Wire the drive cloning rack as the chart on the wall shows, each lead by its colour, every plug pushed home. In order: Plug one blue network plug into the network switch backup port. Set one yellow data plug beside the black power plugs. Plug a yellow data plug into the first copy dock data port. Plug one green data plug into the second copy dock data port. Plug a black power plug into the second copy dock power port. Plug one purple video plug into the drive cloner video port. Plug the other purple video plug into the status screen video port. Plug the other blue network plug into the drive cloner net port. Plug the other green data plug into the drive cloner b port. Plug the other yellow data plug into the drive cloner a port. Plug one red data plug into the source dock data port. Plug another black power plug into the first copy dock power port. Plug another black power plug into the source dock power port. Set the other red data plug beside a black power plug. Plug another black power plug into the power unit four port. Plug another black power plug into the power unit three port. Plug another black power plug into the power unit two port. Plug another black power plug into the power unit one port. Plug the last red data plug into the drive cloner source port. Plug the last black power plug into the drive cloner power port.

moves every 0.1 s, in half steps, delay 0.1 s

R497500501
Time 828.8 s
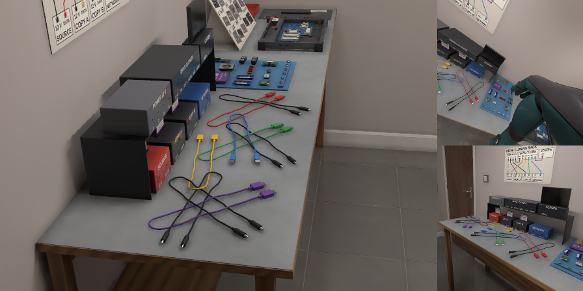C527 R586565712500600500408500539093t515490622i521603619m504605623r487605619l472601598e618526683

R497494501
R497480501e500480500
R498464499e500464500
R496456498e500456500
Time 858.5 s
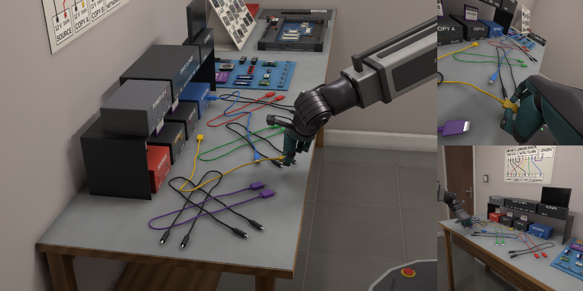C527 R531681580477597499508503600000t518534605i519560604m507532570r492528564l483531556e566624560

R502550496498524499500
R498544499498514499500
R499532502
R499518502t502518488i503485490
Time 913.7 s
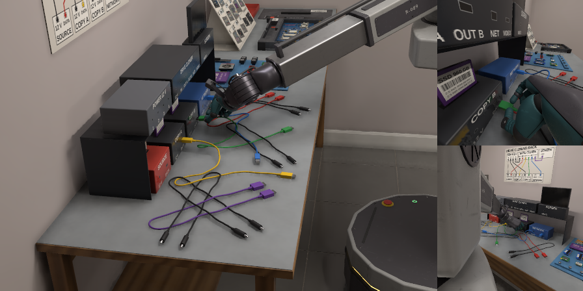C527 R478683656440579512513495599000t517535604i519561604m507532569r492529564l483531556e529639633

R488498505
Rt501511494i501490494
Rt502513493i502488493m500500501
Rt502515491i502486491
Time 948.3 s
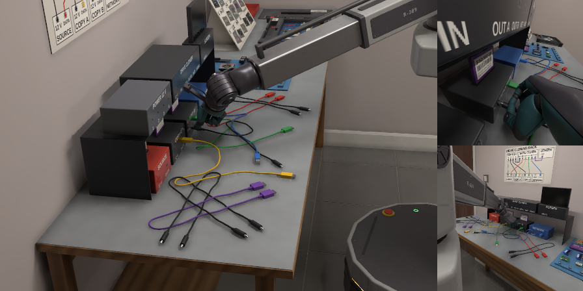C527 R471684642452587507523504597000t518544601i520553602m507532570r492529564l483531556e515634620

Rt502514491i503487489m500500501r499500500l500500502
Rt501505498i501495496m500502505r499501504l501499504
Rt500493502i499507502m500501509r499501506l500500509
Rt499489503i498512503m500503514r499502512l499501513
Rt499488503
Rt499490503r500502506
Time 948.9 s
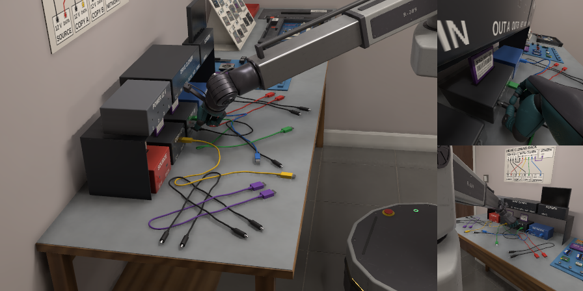C527 R471684642452587507523504597000t518540602i519558603m507534578r491530572l482530563e515634620

Rt500495501m499501503r500501502
Rt500498500m499501502l501501502
R504494500m500501502
R513486498
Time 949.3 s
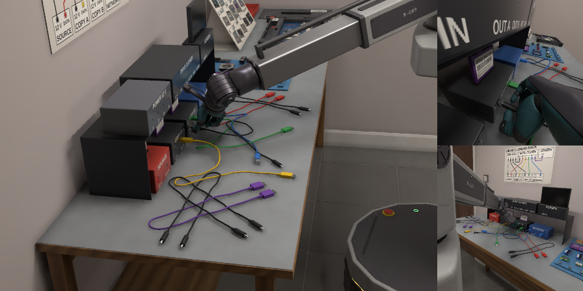C527 R471685642452587507523504597005t518531605i518564605m506536585r491531578l482532570e515634620

R524476493m500500501
R540470490499500502500
R540472492
R526480503499498502500
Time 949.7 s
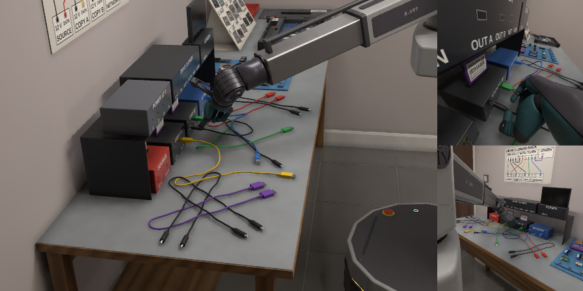C527 R478680640451587507523505597005t517531604i518565605m506536587r491532578l482532570e520630619

R504492509
R487506511500498500500
R483514507
R489510503
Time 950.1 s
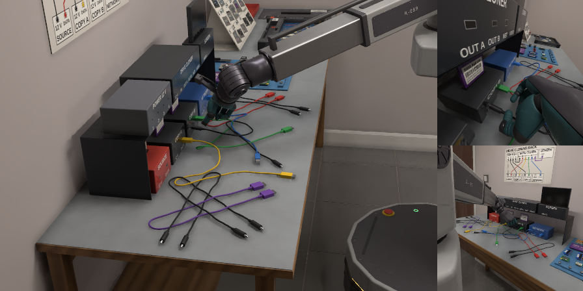C527 R478679641451587506521505598005t517531604i518565605m506536587r491532578l482532570e523629620

R496502503
hold
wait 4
R489506503t500497500i499503501
R480514503
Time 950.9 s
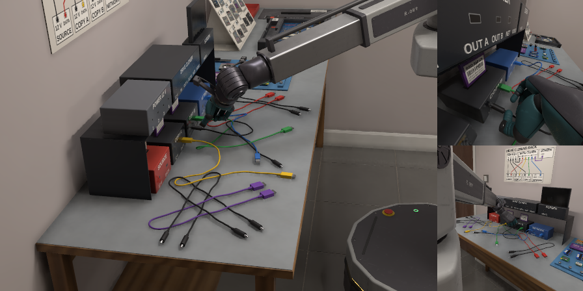C527 R477680641451587506521505598005t517530604i518565605m506536587r491532578l482532570e522630620

R475522505501500498500t500497500i499503500
R477524506i500502500
R486524506
R494522503
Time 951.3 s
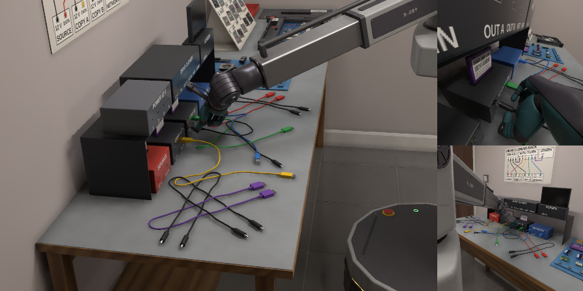C527 R473684642452587507521504598009t518527604i517568605m506536587r491532578l482532570e517634620

R499514502
hold
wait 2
Rt500504500i500496500
Rt500505500i500495499
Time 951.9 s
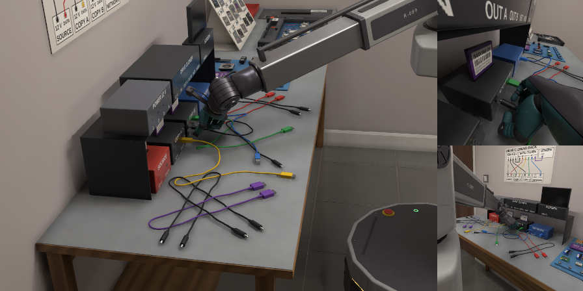C527 R472687642451587507521504598010t518527604i518568605m506536587r491532578l482532570e516636620

hold
Ri501495499
Ri501495499
Rt500501500i501495499
